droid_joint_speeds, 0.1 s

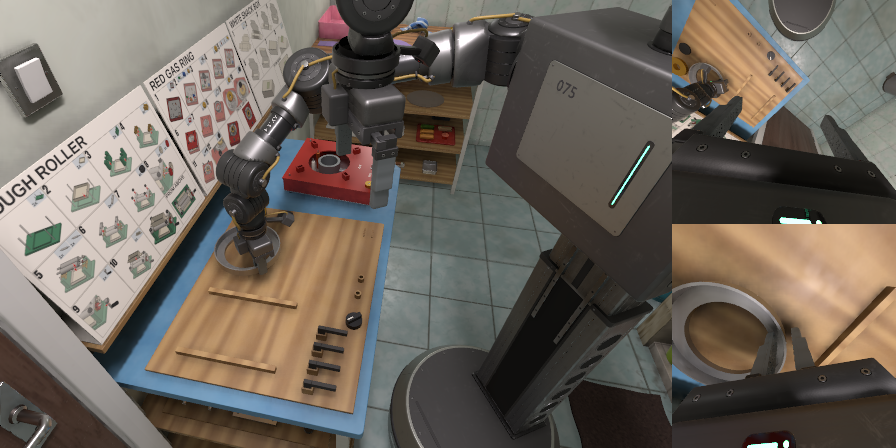R joints 80 28 -118 64 -57 5 117, 589 -332 37, 0 0 -100, -22 98 0, 22. L joints 143 -9 -118 89 -52 52 -167, 455 -47 487, 0 0 -100, 0 100 0, 110. Torso joints 855. Base. Camera 621 331 779, -24 -69 -69, -94 33 0

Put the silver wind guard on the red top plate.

[-0.03, -0.02, 0.00, -0.05, 0.02, 0.01, -0.02, 0.80, 0.00, 0.00, 0.00, 0.00, 0.00, 0.00, 0.00, 0.00, 0.000, 0.000, 0.000, 0.00]
